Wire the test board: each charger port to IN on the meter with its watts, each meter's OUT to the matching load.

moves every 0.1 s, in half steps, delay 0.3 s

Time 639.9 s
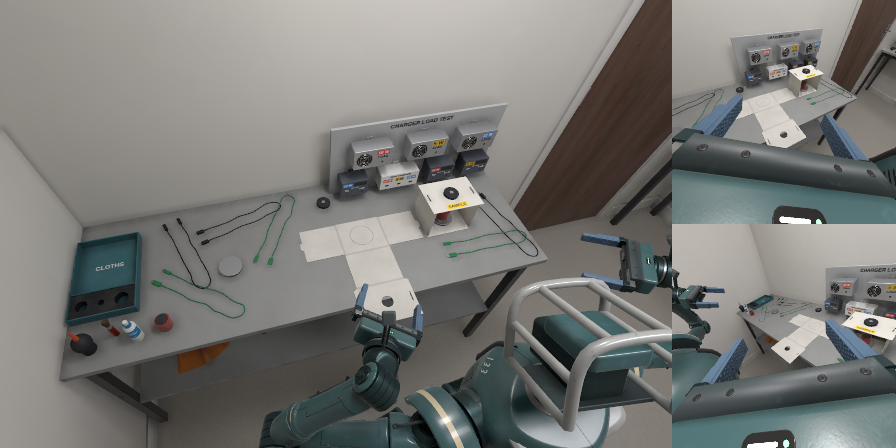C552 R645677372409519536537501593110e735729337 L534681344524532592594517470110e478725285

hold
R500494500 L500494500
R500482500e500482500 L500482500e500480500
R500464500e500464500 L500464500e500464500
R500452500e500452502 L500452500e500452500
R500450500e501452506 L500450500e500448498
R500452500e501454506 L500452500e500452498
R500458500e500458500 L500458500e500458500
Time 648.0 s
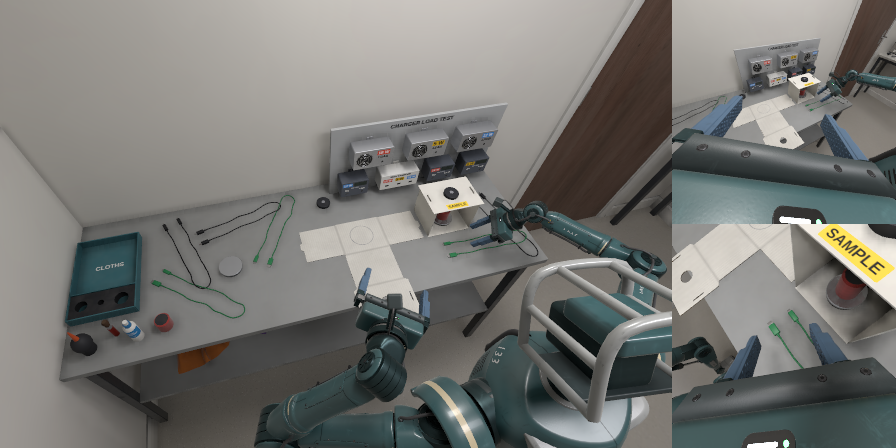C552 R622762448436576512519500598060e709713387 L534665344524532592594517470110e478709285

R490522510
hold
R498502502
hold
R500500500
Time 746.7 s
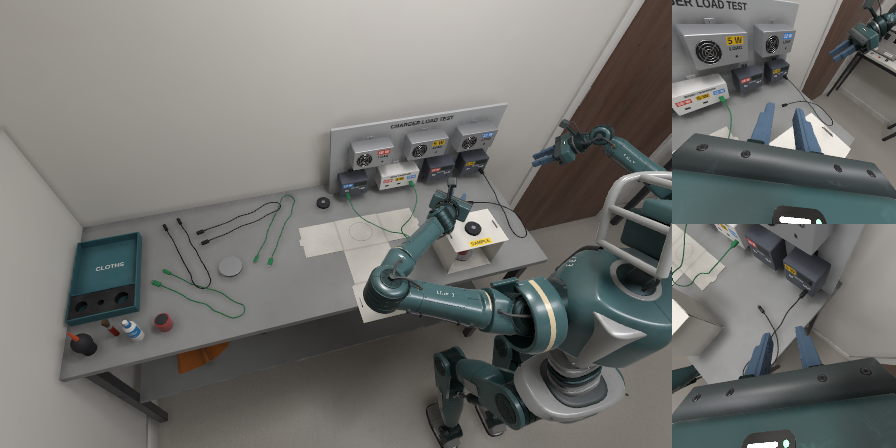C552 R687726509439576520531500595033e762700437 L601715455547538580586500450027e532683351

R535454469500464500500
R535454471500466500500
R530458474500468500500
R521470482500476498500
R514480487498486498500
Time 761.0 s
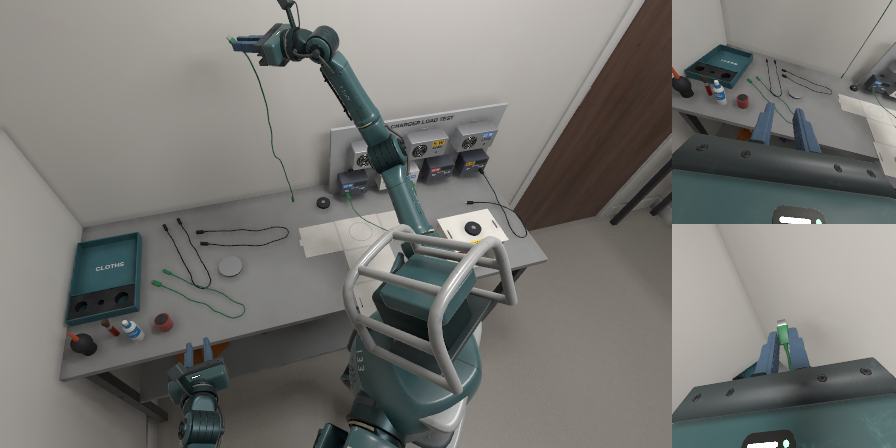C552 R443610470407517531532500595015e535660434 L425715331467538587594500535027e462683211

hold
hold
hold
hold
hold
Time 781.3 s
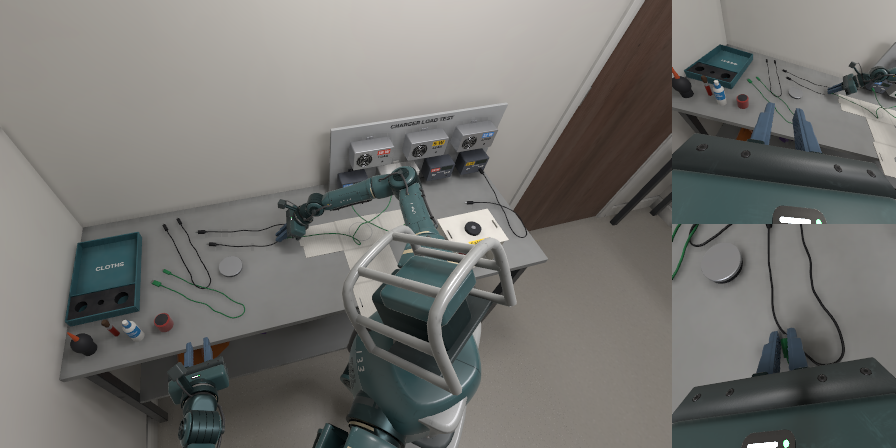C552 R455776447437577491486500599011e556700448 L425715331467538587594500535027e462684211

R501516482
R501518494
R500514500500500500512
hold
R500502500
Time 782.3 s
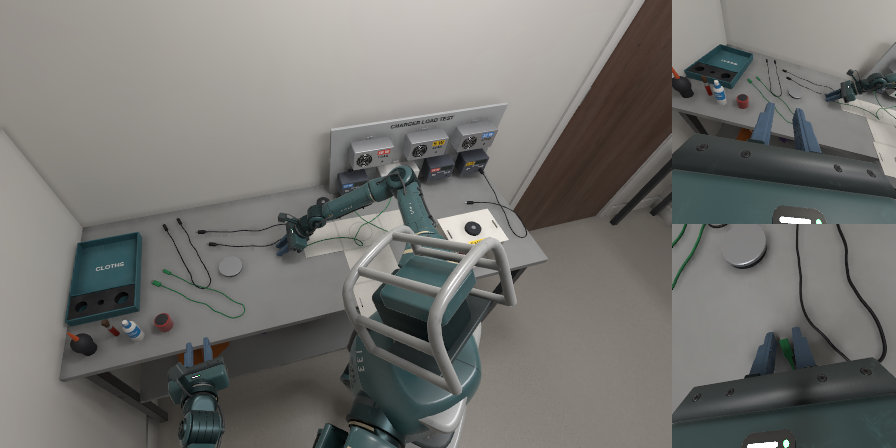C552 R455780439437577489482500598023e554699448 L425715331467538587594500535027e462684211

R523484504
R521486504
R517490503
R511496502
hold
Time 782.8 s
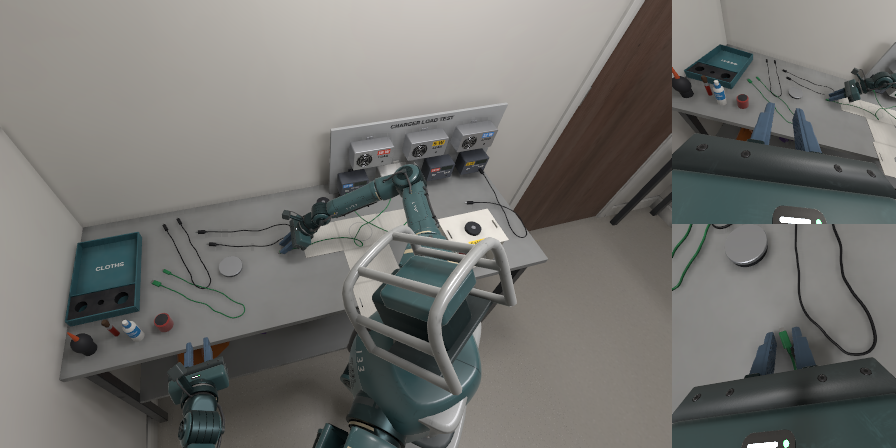C552 R460776440437577489482500598023e560698448 L425715331467538587594500535027e462684211

hold
hold
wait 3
R496502499500492500500
R493506495498482500500
R491512496498478500500
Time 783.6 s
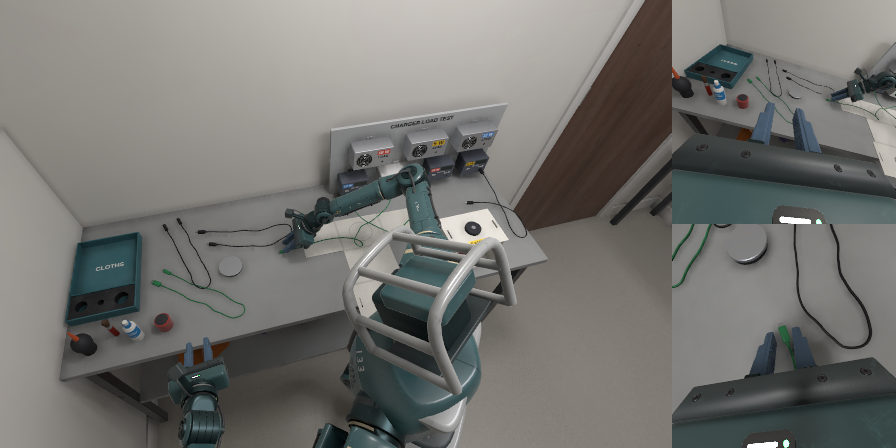C552 R461776440437577489482500598023e561698448 L425715331467538587594500535027e462684211

R493514497500480500500
R496516499500488500500
R500520498
R500518500
R500512500
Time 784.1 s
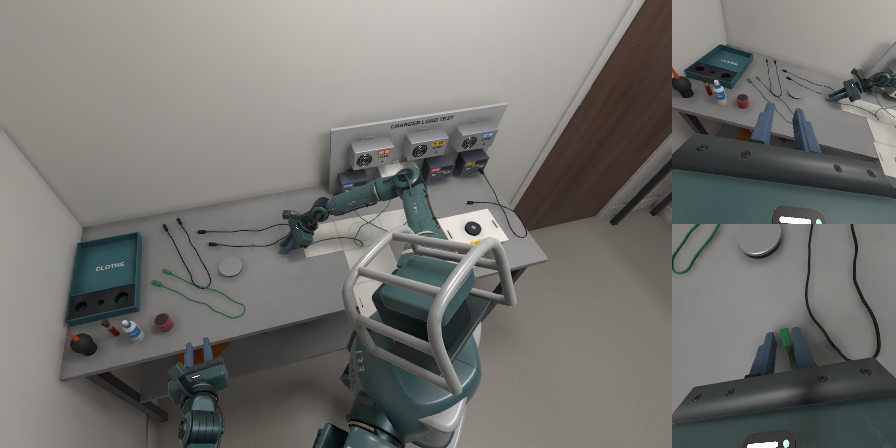C552 R459779439439577479467500595023e559702448 L425715331467538587594500535027e462684211

R500506500
hold
hold
R500506500500500500477
hold
hold
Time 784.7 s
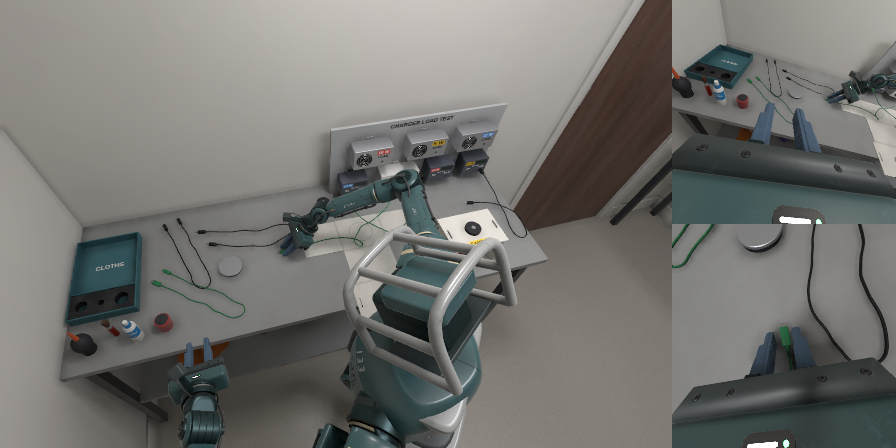C552 R460781439439576479467500594023e558703448 L425715331467538587594500535027e462684211

hold
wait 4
R500498502
R500488502
R505470503502502500500
R514452508502506500500
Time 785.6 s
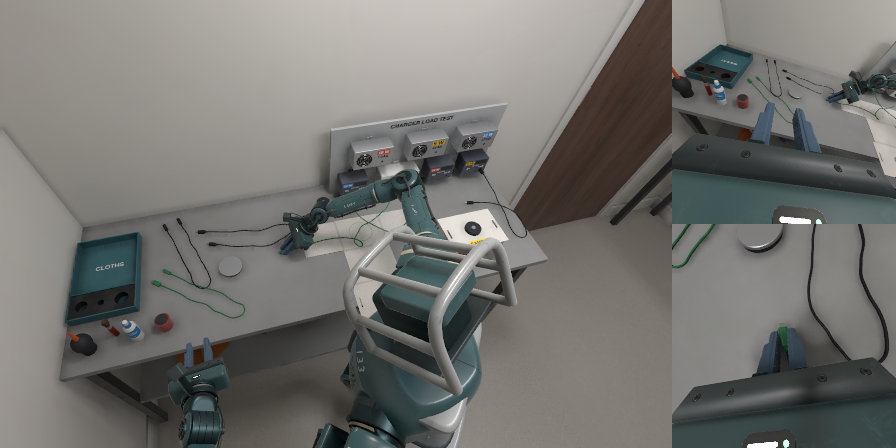C552 R460781439439576479467500594011e558703448 L425715331467538587594500535027e462684211

R532438517500512500500
R547430524498516500500
R558426530500520500500
R565426535500524500500
R570426536500526500500
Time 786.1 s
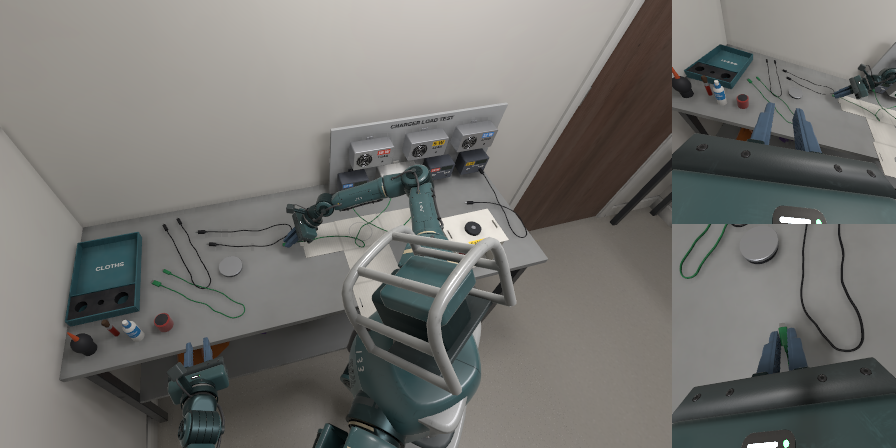C552 R466768442438576484475500597011e569697448 L425715331467538587594500535027e462684211

R572426535500526498500
R569426534500526498500
R570426536500526500500
R570424536500524500500
R572426535500524500500
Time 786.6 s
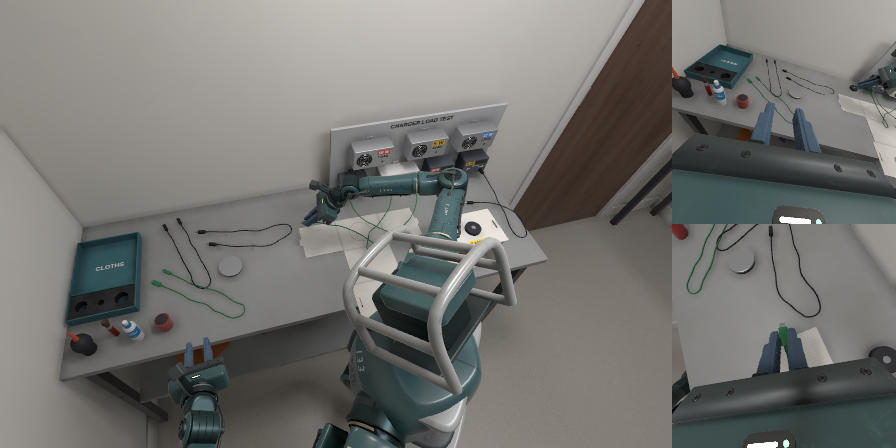C552 R484748452436577499498500600011e593697442 L425715331467538587594500535027e462684211

R574434535500526500500
R578444534500526500500e550524462
R584460535500524500500e549528458
R590476536498524500500e548526454
R596492537498526498500e550524450
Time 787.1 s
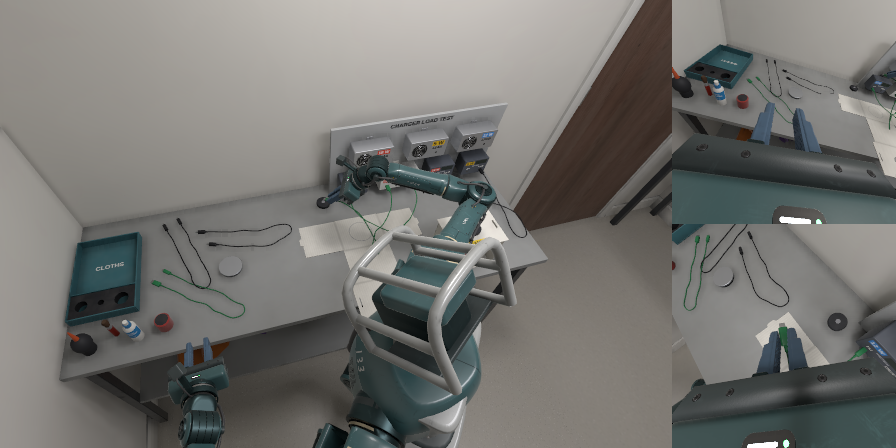C552 R504730461437576514521500598011e609701433 L425715331467538587594500535027e462684211

R599498539500526498500e545522449
R601500538502526500500e543520445
R603500538500526500500e539518446
R602500536500524500500e535516447
R602500536500524500500e528512452
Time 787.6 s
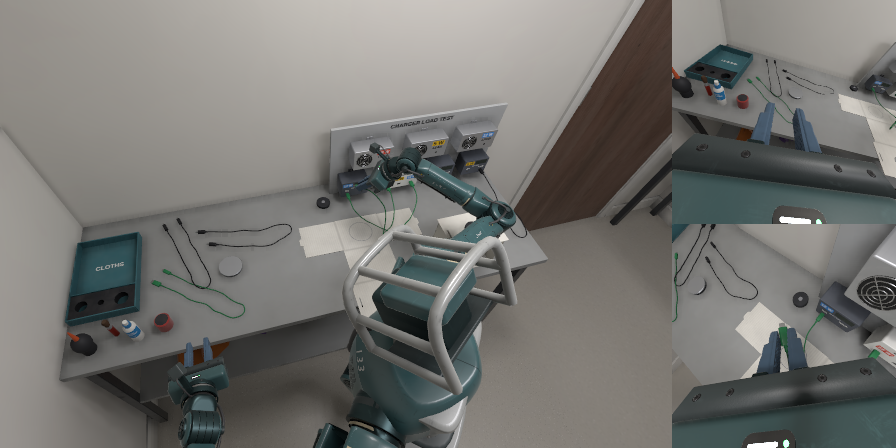C552 R529727471442576528543500590011e622708419 L425715331467538587594500535027e462683211

R600502536500526498500e526508454
R599504539500526498500e519508462
R595512539500526500500e516510465
R591522540500526500500e513510469
R584540545502526500500e509512474
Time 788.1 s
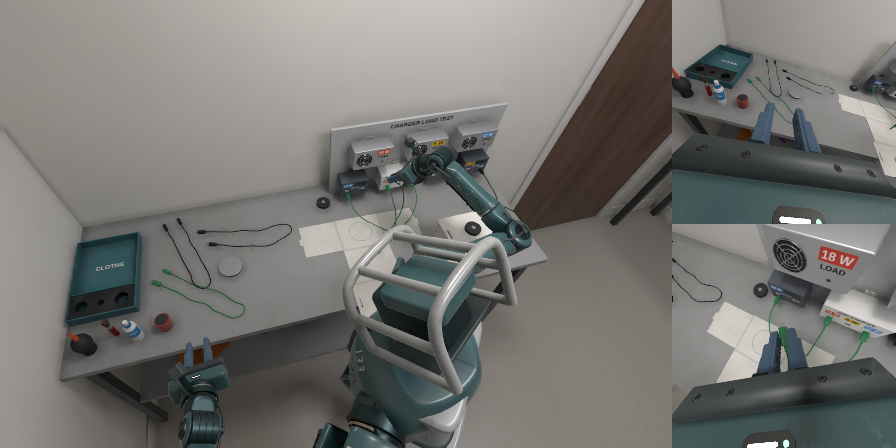C552 R556727481450577540563500578011e630711406 L425715331467538587594500535027e462683211

R578552549502526498500e505512483
R574562549500526498500e502514487
R574564549500526500500e499512494
R574564549500526500500e496514499
R572564550500526500500e493516505
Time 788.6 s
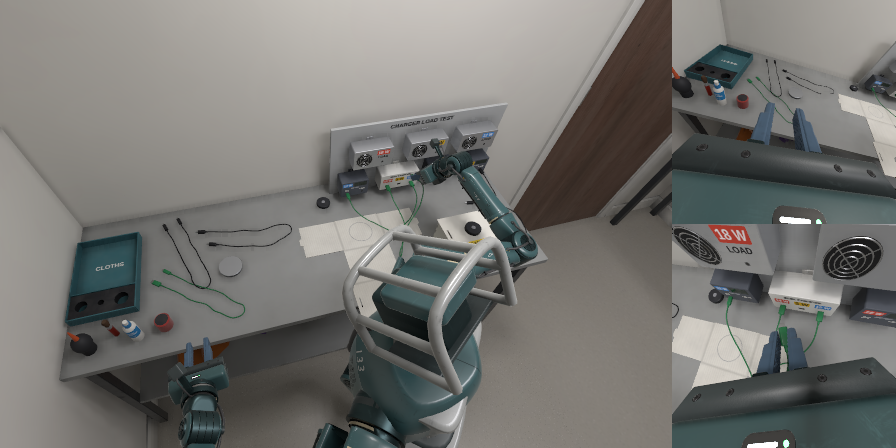C552 R578738494461577551579500561011e632714401 L425715331467538587594500535027e462684211

R570564550502526500500e492514510
R570562548502524498500e488516514
R568560546500524498500e485516519
R561558546500522500500
R544548539502516500500
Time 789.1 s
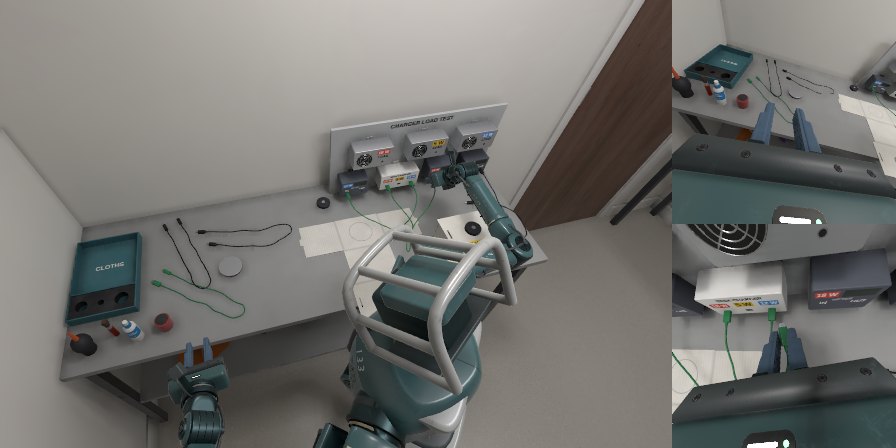C552 R597755507474577559591500541011e630718402 L425715331467538587594500535027e462684211

R526538532502512500500
R510524521
R502514512
R499506504
hold
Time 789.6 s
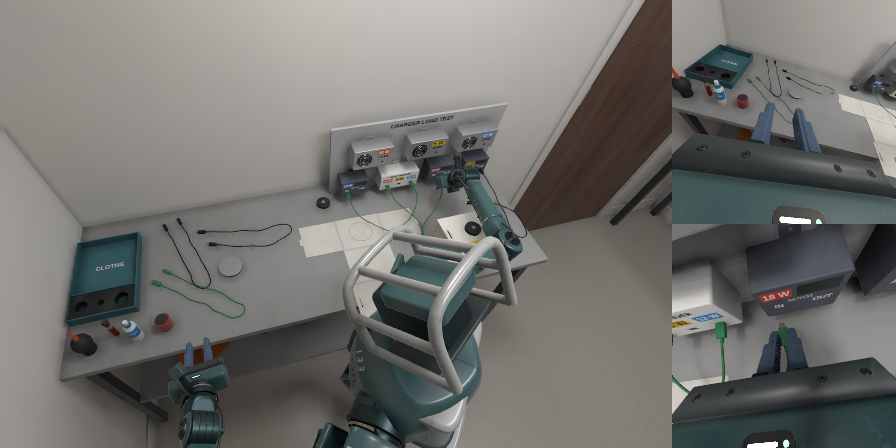C552 R608767517482576562596500528011e625721408 L425715331467538587594500535027e462684211

hold
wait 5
R497502507
R494502513
R493502516
R493502516
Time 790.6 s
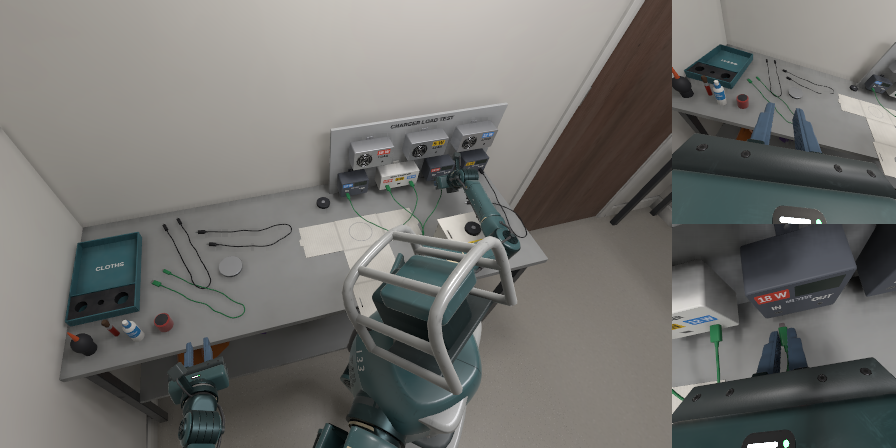C552 R607768517482576562596500528011e625721409 L425715331467538587594500535027e462684211

R493502516
R497500515
R496498513
R498498511
hold
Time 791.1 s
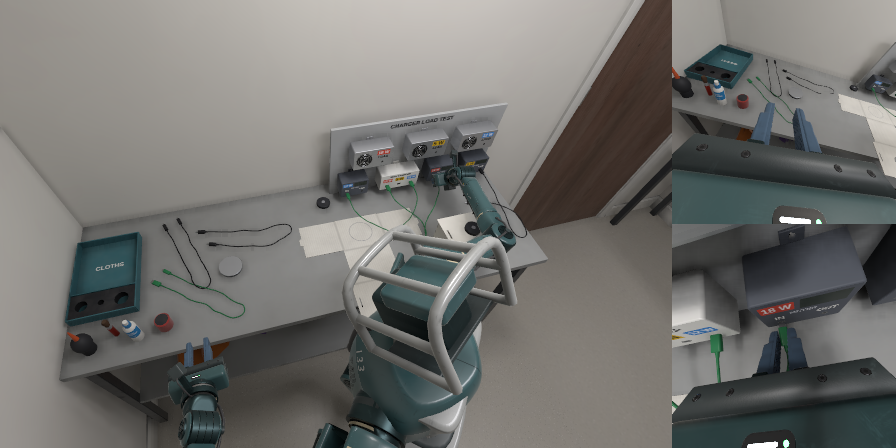C552 R606769521482577562596500528011e622721413 L425715331467538587594500535027e462684211

R498498509502500500500
hold
hold
R495498515
R493498520
R493498526
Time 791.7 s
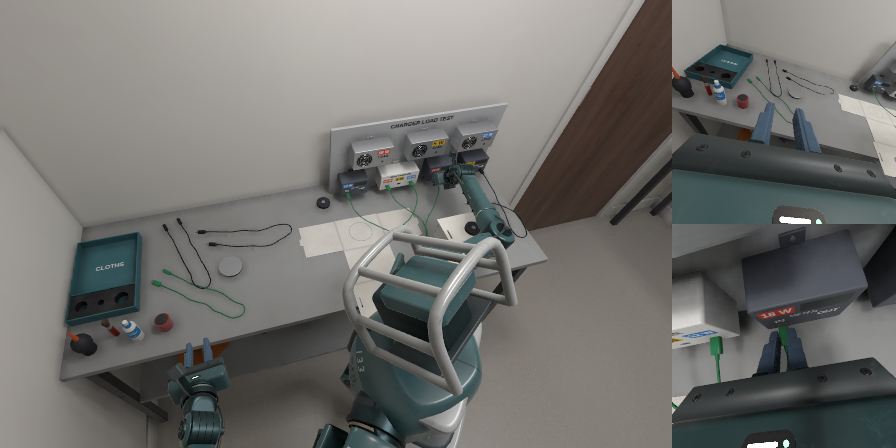C552 R606769522482578561596500528011e622720414 L425715331467538587594500535027e462684211

R491498530
hold
R493498528e489510508
R497498515
R499498504
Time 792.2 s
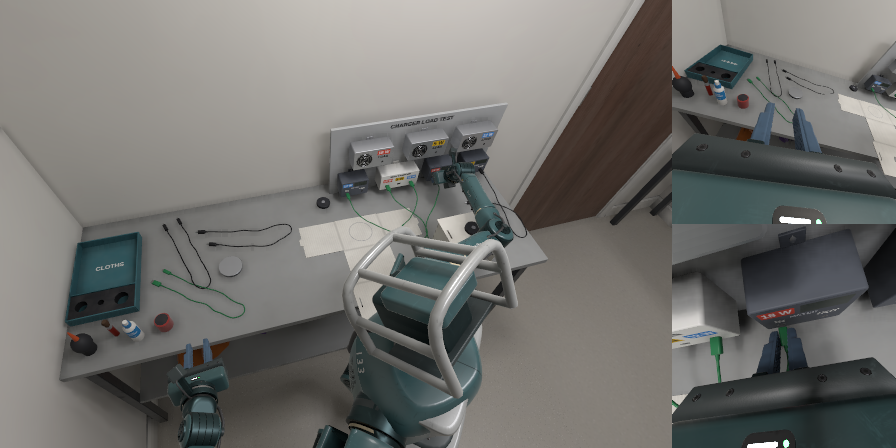C552 R605769522482579559596500529011e621719416 L425715330467537587594500535027e462684211

hold
hold
hold
R497498505502500500510
R499498504502500500508
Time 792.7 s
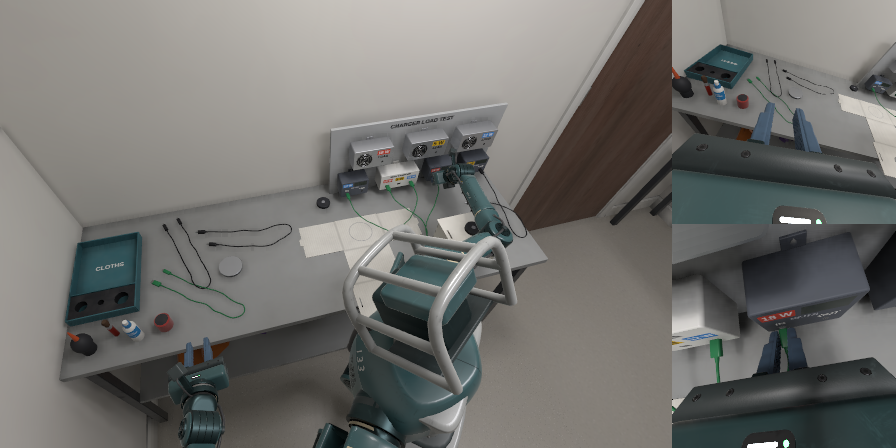C552 R605769523482577561596500528011e621721415 L425715331467538587593500535027e462684211

hold
hold
R501498494
R505492481
R507490472
R509488470
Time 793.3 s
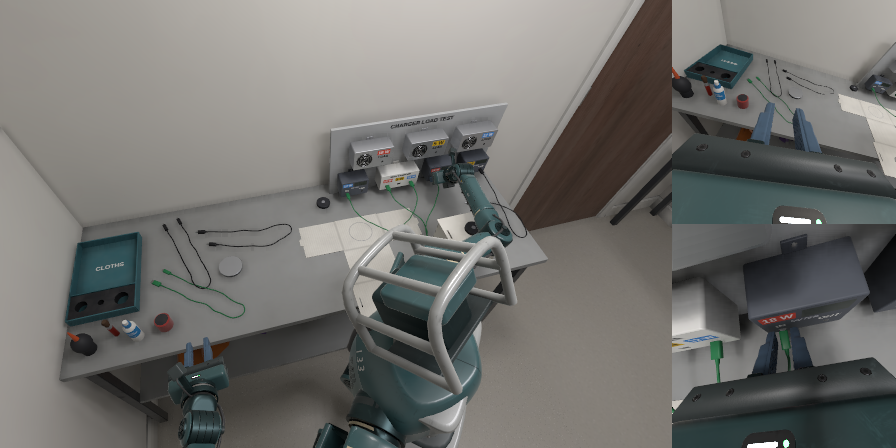C552 R605769523482577561596500528019e621721415 L425715331467538587594500535027e462684211

R506492479
R504496489
hold
hold
R502510498
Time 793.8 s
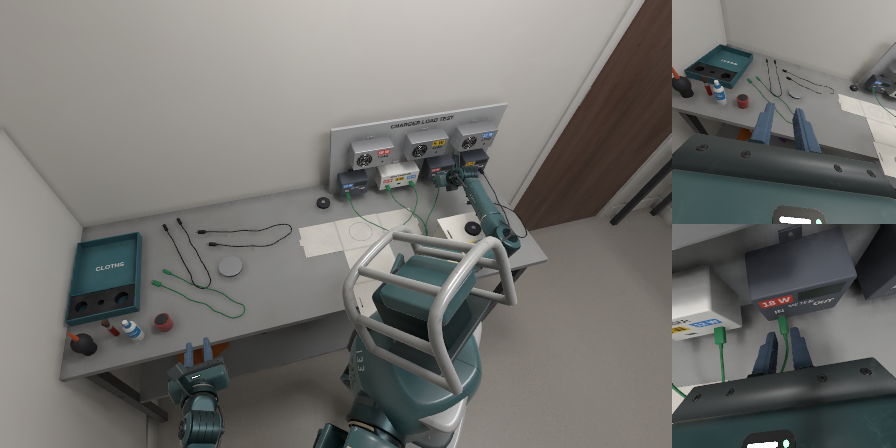C552 R607766517482577562596500528019e625720409 L425715331467538587594500535027e462684211

R501520494
R501524494
R500520498e495516497
R500512500e496512499
hold
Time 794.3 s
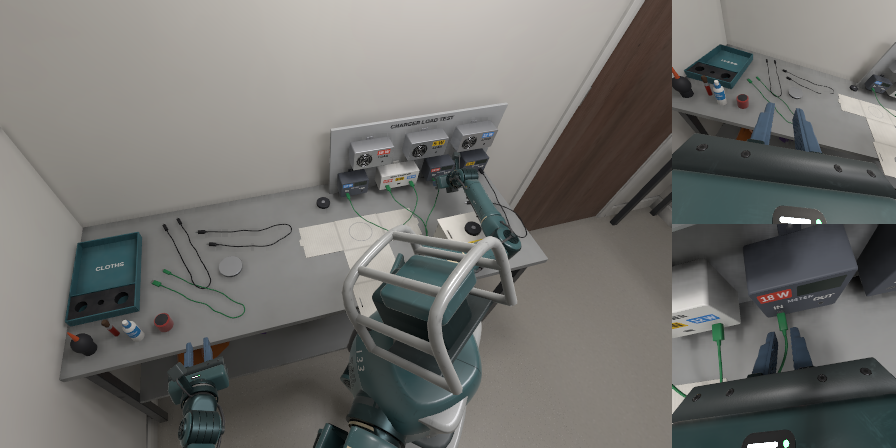C552 R607769516482577561596500528019e625721408 L425715331467538587594500535027e462684211

hold
R500500500500500502489
hold
hold
hold
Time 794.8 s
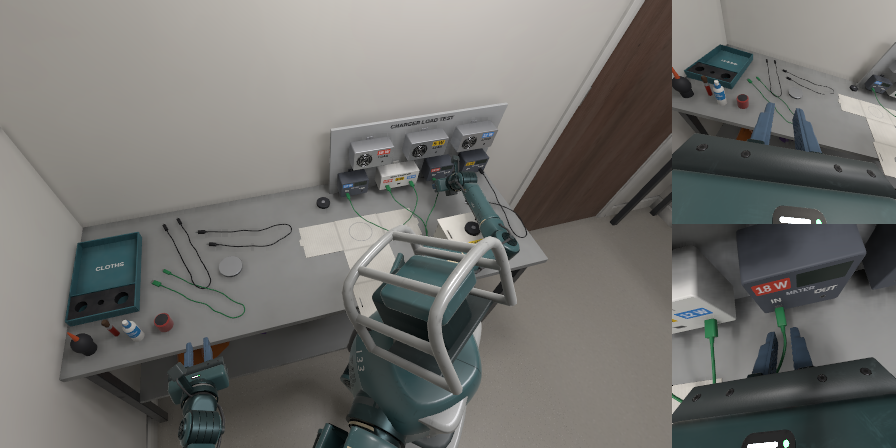C552 R607771516482577561596500528019e625723408 L425715331467538587594500535027e462684211

hold
R497500505
R496498511
R496498513
R497498515
R493498520502500500500
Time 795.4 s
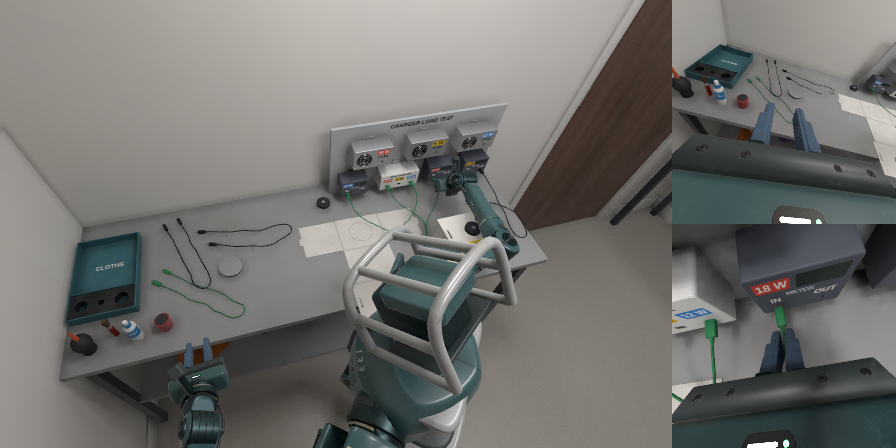C552 R607771517481577562596500528006e624723409 L425715331467538587594500535027e462684211

R490496524
R490496524
hold
R494498513
R496498503
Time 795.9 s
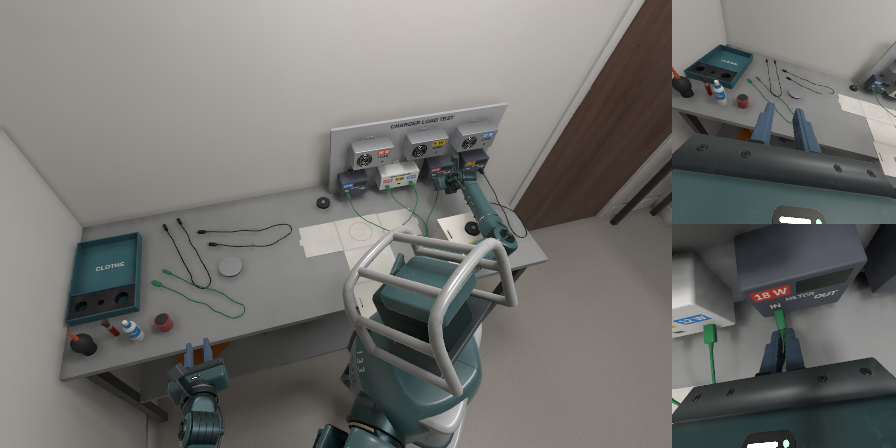C552 R607771518482578560596500528007e623722411 L425715330467538587594500535027e462684211

R499498494
R502500487
R504500487
hold
hold
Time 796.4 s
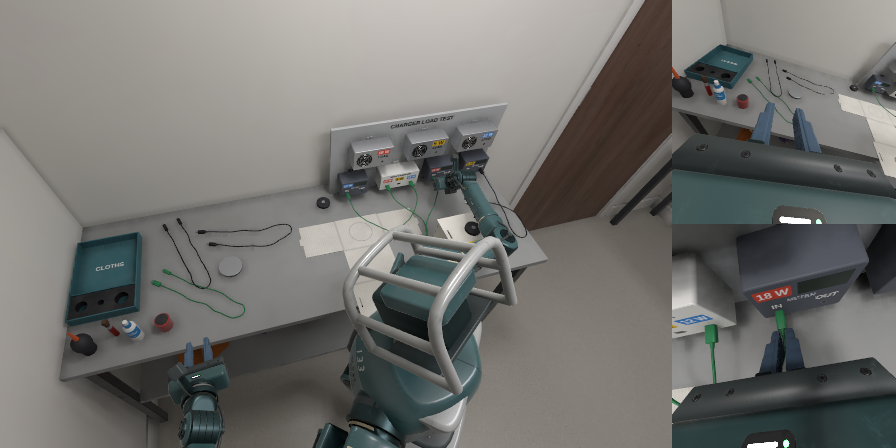C552 R607771518482577562596500528007e625722409 L425715331467538587593500535027e462684211

hold
hold
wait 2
R500502498
hold
hold
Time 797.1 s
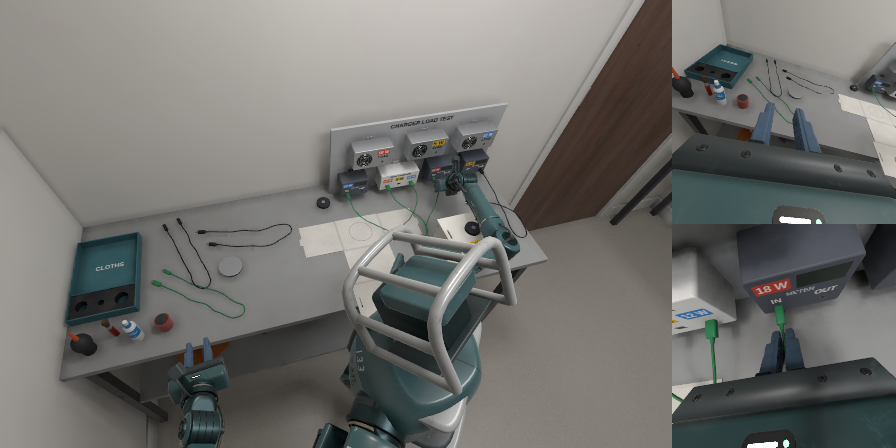C552 R607771516482576562596500528006e625723408 L425715331467538587594500535027e462684211

hold
R502500500500500500508
hold
hold
hold
R500500500500500500508
